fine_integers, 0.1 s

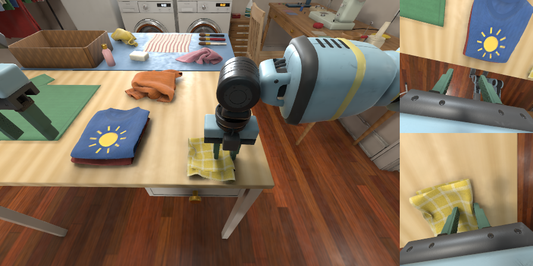R 477 -61 814, 0 -1 -100, -4 -100 1, 34. L 429 318 948, 0 0 -100, 0 -100 0, 60. Base. Camera 232 1 1170, 67 1 -74, 2 -100 0
47668,-6141,81429,31340,-578,36,3395,42907,31816,94758,-31400,23,74,5951,0,0,0

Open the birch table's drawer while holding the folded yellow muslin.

47669,-6034,81229,31289,-573,16,2931,42930,31818,94768,-31401,21,74,5951,-2,7,0
